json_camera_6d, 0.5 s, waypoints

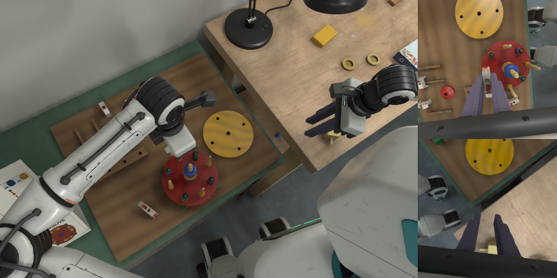R 281 -33 799, -32 28 91, 21 -91 35, 28. L -78 16 716, 0 30 95, 54 80 -25, 15. Base. Camera 871, 7 -34 -94
{"right": {"position": [0.281, -0.033, 0.799], "rotation": [-0.925, -0.301, -0.232, 0.208, -0.912, 0.353], "gripper": 0.028}, "left": {"position": [-0.078, 0.016, 0.716], "rotation": [0.841, -0.516, 0.162, 0.541, 0.802, -0.252], "gripper": 0.015}, "base": [0.000, 0.000, 0.000]}

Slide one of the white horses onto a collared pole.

{"right": {"position": [0.280, -0.033, 0.799], "rotation": [-0.925, -0.301, -0.232, 0.208, -0.912, 0.352], "gripper": 0.028}, "left": {"position": [-0.079, 0.018, 0.724], "rotation": [0.840, -0.519, 0.158, 0.542, 0.801, -0.254], "gripper": 0.009}, "base": [0.000, 0.000, 0.000]}
